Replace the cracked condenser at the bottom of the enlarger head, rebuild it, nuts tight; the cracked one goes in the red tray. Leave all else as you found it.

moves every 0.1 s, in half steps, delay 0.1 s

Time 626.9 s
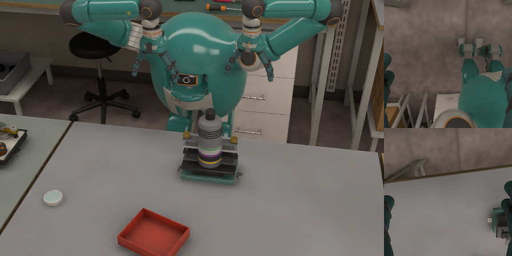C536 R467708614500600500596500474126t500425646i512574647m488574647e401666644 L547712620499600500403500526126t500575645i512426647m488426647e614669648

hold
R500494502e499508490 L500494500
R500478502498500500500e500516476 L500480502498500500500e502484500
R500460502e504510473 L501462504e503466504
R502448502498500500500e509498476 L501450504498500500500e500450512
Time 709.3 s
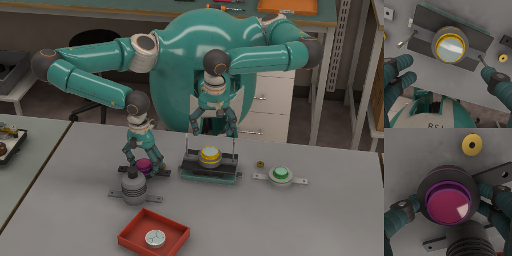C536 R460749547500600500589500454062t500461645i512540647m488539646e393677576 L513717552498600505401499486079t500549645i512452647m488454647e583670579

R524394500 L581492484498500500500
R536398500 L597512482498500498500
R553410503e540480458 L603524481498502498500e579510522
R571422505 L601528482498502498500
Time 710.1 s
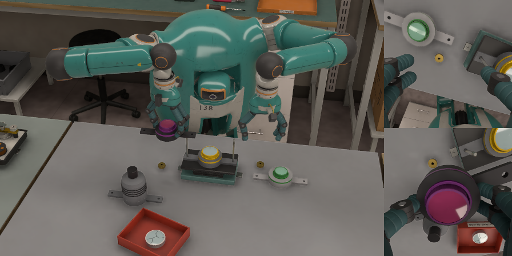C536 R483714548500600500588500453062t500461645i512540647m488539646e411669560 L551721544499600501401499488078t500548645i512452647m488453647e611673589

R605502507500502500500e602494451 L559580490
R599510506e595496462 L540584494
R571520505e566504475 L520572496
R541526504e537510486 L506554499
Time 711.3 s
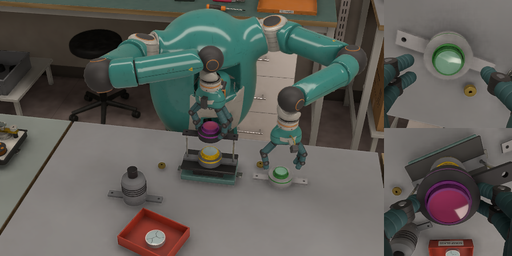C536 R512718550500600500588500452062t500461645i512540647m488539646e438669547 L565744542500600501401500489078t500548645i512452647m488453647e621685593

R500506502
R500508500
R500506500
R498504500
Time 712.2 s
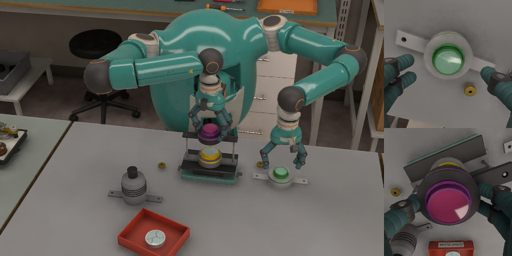C536 R511720550500600499588500452062t500461645i512540647m488539646e438670547 L565744542500600501401500489078t500548645i512452647m488453647e621685593

R502550500 L502550500
R502554500 L500536500t500495500i500504500m500504500
R500548502 L500522500t500488500i500512500m500512500
R500534500 Lt500488500i500512500m500512500
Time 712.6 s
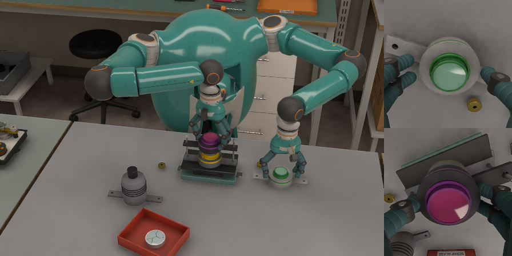C536 R512730550499600499588500452062t500461645i512540647m488539646e438675546 L565754541499600500401499488077t500547645i512453647m488454647e621690593

R500522500 Lt500500501i500500499m500499500
R500516500 Lt500496500i500501500m500502500
R500508500 Lt500494500i500502500
Lt500490499i500507500m500507500
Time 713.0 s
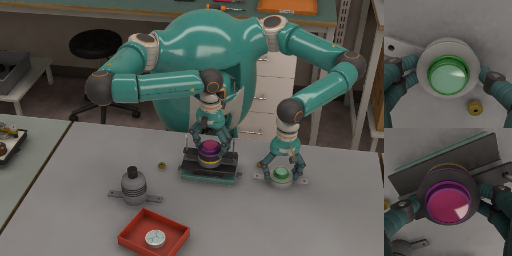C536 R512736550499600499588500452062t500461645i512540647m488539646e438679545 L565754541499600500401499488067t500543646i512458646m488459647e621691593

Li500508499m500508499
Lt500489498i500509499m500509499
Lt500492499i500507499m500507499
Lt500497500i500502500m500502500
Lt500501500i500499500m500499500
Lt500502500i500497500m500497500
Lt500503500i500496500m500496500
Lt500502500i500497500m500497500
Lt500499500i500505500m500505500
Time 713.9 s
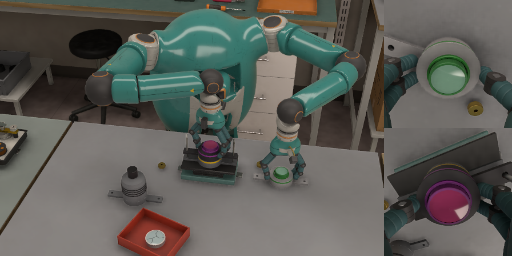C536 R512736550499600499588500452062t500461645i512540647m488539646e438679545 L565754541499600500401499488070t500544646i512457646m488457647e621691593

Lt500499500i500509500m500505500
Li500501500m500501500
Lt500488499i500506500m500507500
Lt500476496i500514498m500515498
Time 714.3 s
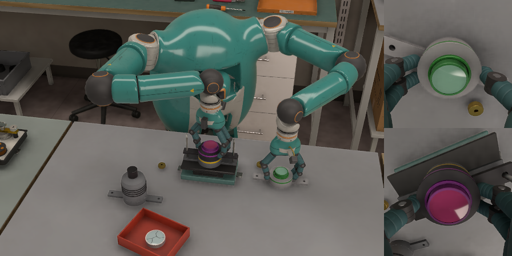C536 R512736550499600499588500452062t500461645i512540647m488539646e438679545 L565754541499600500401499488067t500544646i512460647m488460647e621691593

Lt500470493i500521496m500521496
Li500521496
Lt500471492i500524495m500523495
Lt500471493
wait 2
Rt500515498i500487499m500489499
Rt500499500i500499500m500499500
Rt500499500i500501500m500501500
R500496500t500498500i500503500m500503500 L500496500
R500476500t500497500i500504500m500504500 L500478500
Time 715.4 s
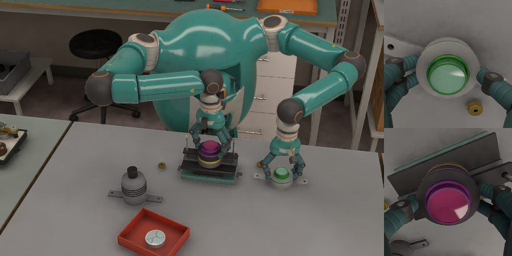C536 R512736550499600499588500452065t500459645i512541647m488540647e438679545 L565754541499600500401499488062t500540645i512460646m488461646e621691593

R500452500t500493500i500507500m500507500 L500452500
R498426500i500504500m500505500e501458510 L498424500
R496412500t500496500e499450512 L494406501
R485420493m500502500 L490396501
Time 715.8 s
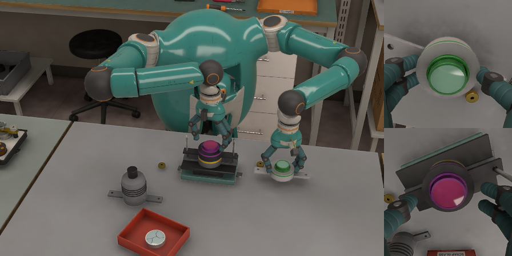C536 R512726550500600499588500452076t500453645i512547647m488546647e438674546 L565745541499600500401499488062t500540645i512460646m488461646e621686593

R468444483 L482400504
R443472470m500501500 L468402505
R422500462 L453410509
R411516457 L431426511
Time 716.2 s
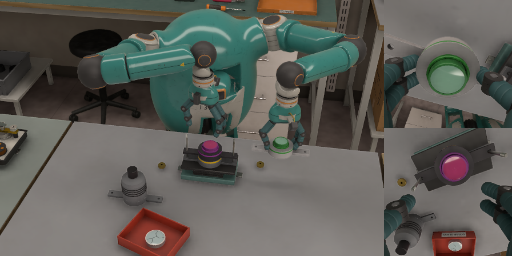C536 R505713547500600499588500452078t500452645i512547647m488547647e431668550 L561723542500600500401500488062t500540645i512460646m488461646e618675592

R409520453 L417448515
R409522453 L407474518
R409522455500498500500e432506543 L401494518500500502500e437484472
R409520455 L397508519e435490475
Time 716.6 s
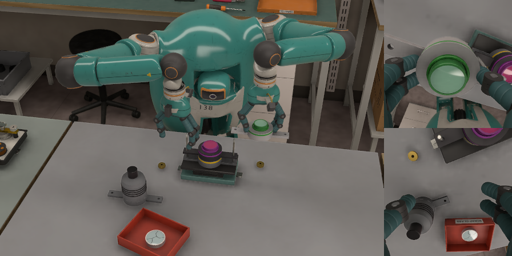C536 R485717537500600500588500452078t500452645i512547647m488547647e414672557 L544712546500600499401500488062t500540645i512460646m488461646e606668587

R409520455 L399514518500498502500
R413522455 L403516518
R419524458 L411520517
R436522468500500500500 L431518513
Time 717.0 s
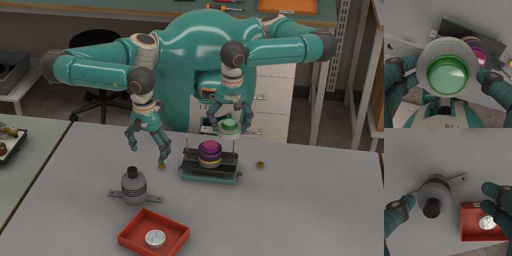C536 R465722527500600500588500453078t500452645i512547647m488547647e402673566 L522715550499600500401499487062t500540645i512460646m488461646e591667581

R458518480 L455516509
R481510490 L480508504
L496502500
hold
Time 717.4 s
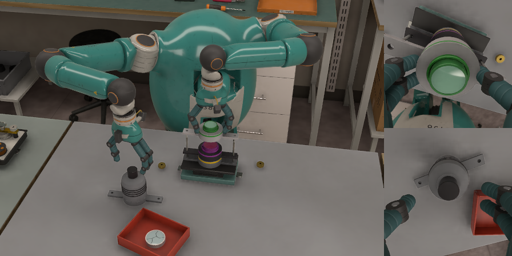C536 R454726522500600500588500453078t500452645i512547647m488547647e398674570 L511718552499600500401499487062t500540645i512460646m488461646e583668579

hold
R500500500
L500502500
L500504500502498500500
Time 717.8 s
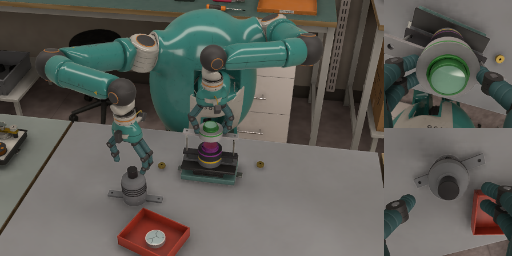C536 R454726522500600500588500453078t500452645i512547647m488547647e398674570 L511718552499600500401499487062t500540645i512460646m488461646e583668579

L500506500504498500500
L498506502
L498508502
L500508500
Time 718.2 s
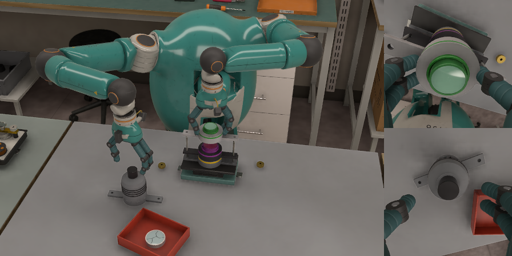C536 R454726522500600500588500453078t500452645i512547647m488547647e398674570 L511720552499600501401499486062t500540645i512460646m488461646e582669579

L500506500
L500502500
hold
hold
R502524502 L500516500
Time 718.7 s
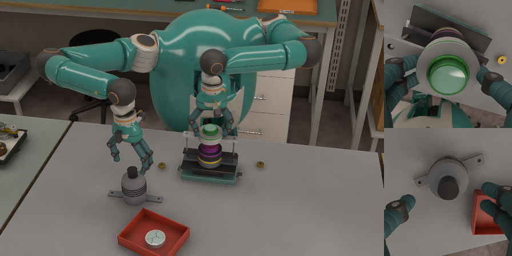C536 R454726522500600500588500453078t500452645i512547647m488547647e398674570 L511721552499600501401499486062t500540645i512460646m488461646e582670579

R502552502 L500534500
R502574502 L500538500
R500580500 L500532500
R500566500 L500524500
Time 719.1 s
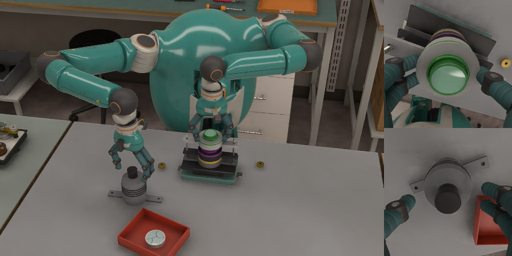C536 R455735522500600500588500453078t500452645i512547647m488547647e398677570 L511727552499600501401499486062t500540645i512460646m488461646e583673578

R500544500 L502518500
R500522500 L500508500
hold
hold
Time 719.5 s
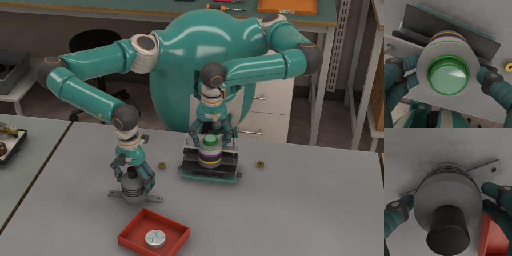C536 R455746522500600500588500453078t500452645i512547647m488547647e398680569 L511731552499600501401499486061t500540645i512460646m488462646e583675578

Rt500504500i500496500m500496500
Rt500512500i500488500m500488500
Rm500488500
Rt500502500i500500499m500499500
Rt500506499i500496499m500497499
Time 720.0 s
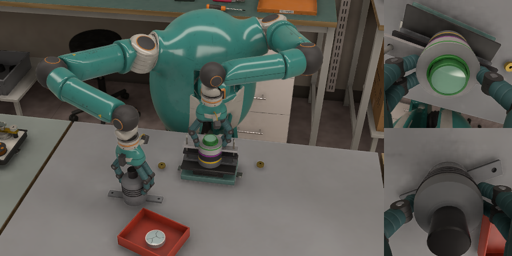C536 R455746522500600500588500453065t500458646i512541647m488540647e398680569 L511731552499600501401499486061t500540645i512460646m488462646e583675578

Rt500517497i500488498m500489498
Rt500527494i500479497m500480497
Ri500479497
Rt500529493i500475496m500477496
hold
hold
Ri500476496
hold
R498498500
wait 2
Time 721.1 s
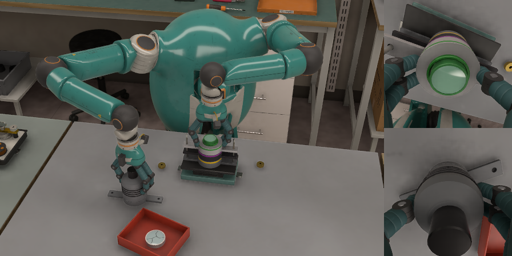C536 R454746522500600500588500453062t500460645i512540646m488539646e398680569 L511731552499600501401499486061t500540645i512460646m488462646e583675578

hold
Lt500485498i500512499m500511499
Lt500499500i500500501m500501500
Lt500501500i500499500m500499500
L500496500t500502500i500497500m500498500
L500476500t500503500i500497500m500497500
R500494502 L502450500t500506500i500494500m500493500
R502476502 L504424500500498500500t500506500i500496500m500494500
